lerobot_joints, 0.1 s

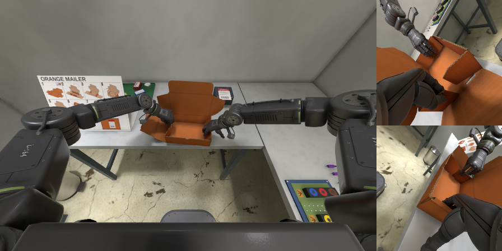R joints 92 40 -123 99 86 -31 -14, 501 -136 894, 6 -22 -97, 31 93 -19, 81, tips 13 -11 103, 18 89 104, 3 90 105, -10 90 102, -23 88 86. L joints 77 34 -102 73 121 -42 -81, 578 107 900, 24 -2 -97, 10 99 0, 0, tips 12 -32 104, 20 -41 105, 5 -41 105, -9 -35 47, -18 -36 43. Torso joints 786. Base. Head 0 52. Camera 127 -1 1450, 62 0 -78, 0 -100 0
{"right_j1.pos": 92.3, "right_j2.pos": 40.1, "right_j3.pos": -123.3, "right_j4.pos": 99.2, "right_j5.pos": 85.6, "right_j6.pos": -31.4, "right_j7.pos": -14.3, "right_grip.pos": 100, "right_thumb_x.pos": 13.1, "right_thumb_y.pos": -10.5, "right_thumb_z.pos": 103.3, "right_index_x.pos": 18.1, "right_index_y.pos": 88.7, "right_index_z.pos": 104.4, "right_middle_x.pos": 3.4, "right_middle_y.pos": 89.9, "right_middle_z.pos": 105.4, "right_ring_x.pos": -10.4, "right_ring_y.pos": 89.8, "right_ring_z.pos": 101.8, "right_little_x.pos": -23.4, "right_little_y.pos": 87.6, "right_little_z.pos": 85.9, "left_j1.pos": 77.4, "left_j2.pos": 34.3, "left_j3.pos": -101.7, "left_j4.pos": 72.5, "left_j5.pos": 120.9, "left_j6.pos": -42.2, "left_j7.pos": -81.3, "left_grip.pos": 0, "left_thumb_x.pos": 12.4, "left_thumb_y.pos": -32.2, "left_thumb_z.pos": 103.8, "left_index_x.pos": 19.7, "left_index_y.pos": -40.8, "left_index_z.pos": 105.0, "left_middle_x.pos": 5.4, "left_middle_y.pos": -41.4, "left_middle_z.pos": 104.8, "left_ring_x.pos": -8.7, "left_ring_y.pos": -35.0, "left_ring_z.pos": 47.4, "left_little_x.pos": -18.4, "left_little_y.pos": -35.6, "left_little_z.pos": 42.8, "t1.pos": 786.0, "forward.pos": 0.0, "left.pos": 0.0, "turn_left.pos": 0.0, "pan.pos": 0.0, "tilt.pos": 51.6}

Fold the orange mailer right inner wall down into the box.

{"right_j1.pos": 90.3, "right_j2.pos": 38.9, "right_j3.pos": -119.6, "right_j4.pos": 92.2, "right_j5.pos": 98.0, "right_j6.pos": -35.5, "right_j7.pos": -36.3, "right_grip.pos": 100, "right_thumb_x.pos": 13.2, "right_thumb_y.pos": -9.9, "right_thumb_z.pos": 103.2, "right_index_x.pos": 18.1, "right_index_y.pos": 88.8, "right_index_z.pos": 104.3, "right_middle_x.pos": 3.2, "right_middle_y.pos": 88.5, "right_middle_z.pos": 105.0, "right_ring_x.pos": -10.1, "right_ring_y.pos": 88.6, "right_ring_z.pos": 102.7, "right_little_x.pos": -24.2, "right_little_y.pos": 88.0, "right_little_z.pos": 85.2, "left_j1.pos": 76.5, "left_j2.pos": 33.7, "left_j3.pos": -101.5, "left_j4.pos": 71.1, "left_j5.pos": 121.3, "left_j6.pos": -42.5, "left_j7.pos": -82.3, "left_grip.pos": 0, "left_thumb_x.pos": 18.7, "left_thumb_y.pos": -70.3, "left_thumb_z.pos": 78.6, "left_index_x.pos": 13.5, "left_index_y.pos": -21.3, "left_index_z.pos": 94.1, "left_middle_x.pos": 2.6, "left_middle_y.pos": -22.2, "left_middle_z.pos": 91.8, "left_ring_x.pos": -8.9, "left_ring_y.pos": -35.2, "left_ring_z.pos": 47.3, "left_little_x.pos": -18.0, "left_little_y.pos": -35.6, "left_little_z.pos": 42.6, "t1.pos": 786.1, "forward.pos": 0.0, "left.pos": -0.1, "turn_left.pos": 0.0, "pan.pos": 0.0, "tilt.pos": 51.5}
